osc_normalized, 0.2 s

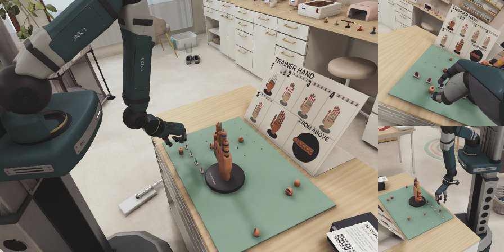R 343 231 81, -7 27 -96, 97 25 0, 15, tips 15 26 124, 16 68 125, 7 43 74. Base. Camera 465 -512 685, -7 81 -58, 99 0 -12

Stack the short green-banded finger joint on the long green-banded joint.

[0.037, 0.032, -0.061, 0.001, 0.001, 0.008, 0.69, 0.000, 0.000, 0.000, 0.000, 0.000, 0.000, 0.000, 0.000, 0.000, 0.000, 0.000, 0.000]
